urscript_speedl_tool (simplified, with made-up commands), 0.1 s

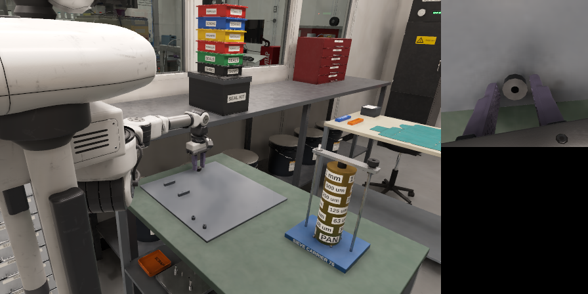R -75 568 1193, 0 100 0, -67 0 -75, 36. Base. Camera 1440, 1 37 93, 100 -4 0

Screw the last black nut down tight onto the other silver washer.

speedl(in_tool([0.002, 0.000, 0.010, 0.00, 0.00, 0.00]), a=5)
rq_move(171)
set_base([0.000, 0.000, 0.00])
